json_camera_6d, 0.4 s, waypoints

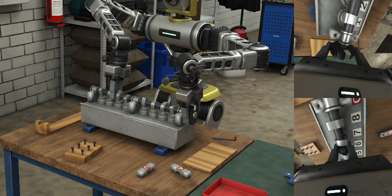R -125 -12 1908, -11 97 22, 55 -12 83, 27. L 160 58 1728, 13 83 55, 55 -52 66, 72. Base. Camera 738, 4 -95 -31
{"right": {"position": [-0.125, -0.012, 1.908], "rotation": [-0.829, -0.211, 0.519, 0.549, -0.120, 0.827], "gripper": 0.027}, "left": {"position": [0.160, 0.058, 1.728], "rotation": [-0.828, -0.214, 0.519, 0.546, -0.519, 0.657], "gripper": 0.072}, "base": [0.000, 0.000, 0.000]}

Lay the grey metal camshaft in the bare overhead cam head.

{"right": {"position": [-0.124, -0.008, 1.911], "rotation": [-0.832, -0.208, 0.514, 0.545, -0.134, 0.828], "gripper": 0.054}, "left": {"position": [0.161, 0.062, 1.729], "rotation": [-0.828, -0.205, 0.522, 0.543, -0.524, 0.656], "gripper": 0.086}, "base": [0.000, 0.000, 0.000]}
